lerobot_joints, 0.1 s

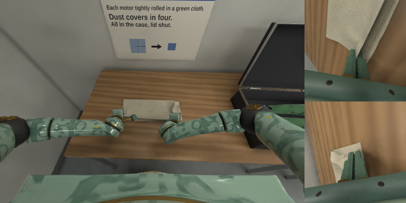R joints 59 21 -111 100 51 -121 59, 423 -150 28, 64 -38 -67, -73 -1 -69, 2. L joints 53 39 -100 106 24 -83 32, 449 179 24, 67 6 -74, -74 -1 -68, 2. Torso joints 400. Base. Head 0 54. Camera 119 0 627, 58 0 -81, 0 -100 0
{"right_j1.pos": 58.6, "right_j2.pos": 21.3, "right_j3.pos": -110.7, "right_j4.pos": 99.8, "right_j5.pos": 51.2, "right_j6.pos": -120.6, "right_j7.pos": 58.9, "right_grip.pos": 2, "left_j1.pos": 52.7, "left_j2.pos": 39.2, "left_j3.pos": -99.7, "left_j4.pos": 106.2, "left_j5.pos": 24.0, "left_j6.pos": -83.1, "left_j7.pos": 31.9, "left_grip.pos": 2, "t1.pos": 400.4, "forward.pos": 0.0, "left.pos": 0.0, "turn_left.pos": 0.0, "pan.pos": 0.1, "tilt.pos": 54.4}

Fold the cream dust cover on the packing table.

{"right_j1.pos": 58.7, "right_j2.pos": 21.4, "right_j3.pos": -110.5, "right_j4.pos": 100.0, "right_j5.pos": 51.4, "right_j6.pos": -120.8, "right_j7.pos": 58.8, "right_grip.pos": 15, "left_j1.pos": 52.9, "left_j2.pos": 39.4, "left_j3.pos": -99.6, "left_j4.pos": 106.3, "left_j5.pos": 24.3, "left_j6.pos": -82.9, "left_j7.pos": 31.6, "left_grip.pos": 15, "t1.pos": 400.4, "forward.pos": 0.0, "left.pos": 0.0, "turn_left.pos": 0.0, "pan.pos": 0.1, "tilt.pos": 54.3}
